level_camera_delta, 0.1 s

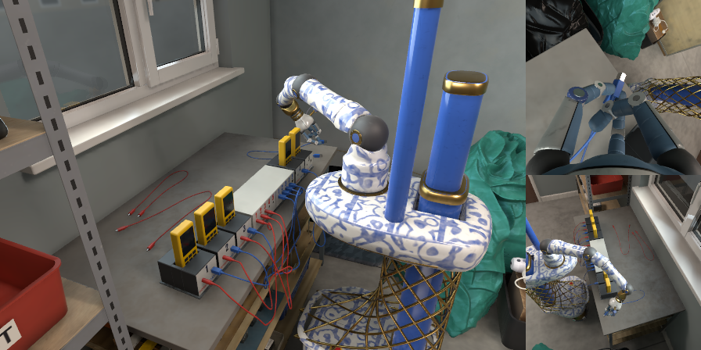R 239 667 1589, 64 77 -6, 2 -9 -100, 12, tips 0 -6 143, -18 -10 95, -4 16 147. Base. Camera 1501, -2 47 88, 100 4 0

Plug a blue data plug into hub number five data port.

R499500500500500500501t500517489i500500499m510476489 B501500500
